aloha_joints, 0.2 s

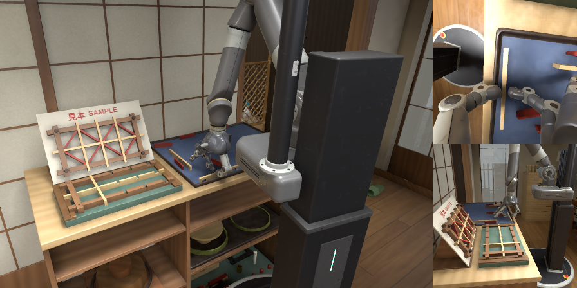R joints -10 30 20 143 -59 14 63, 345 155 827, 3 1 -100, 96 26 3, 12, tips 0 -19 158, 30 125 157, 0 16 160, -30 125 157. Torso joints 777. Base. Camera -650 575 1432, 84 -36 -41, -38 -93 3
[-0.167, 0.516, 0.346, 2.501, -1.037, 0.241, 1.105, 0.08, 0.000, -0.019, 0.158, 0.030, 0.125, 0.157, 0.000, 0.016, 0.160, -0.030, 0.125, 0.157, 0.777, 0.000, 0.000, 0.000]

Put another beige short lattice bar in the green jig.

[-0.196, 0.521, 0.317, 2.502, -1.053, 0.223, 1.134, 0.08, 0.000, -0.020, 0.158, 0.030, 0.125, 0.157, 0.000, 0.017, 0.160, -0.030, 0.125, 0.157, 0.777, 0.000, 0.000, 0.000]
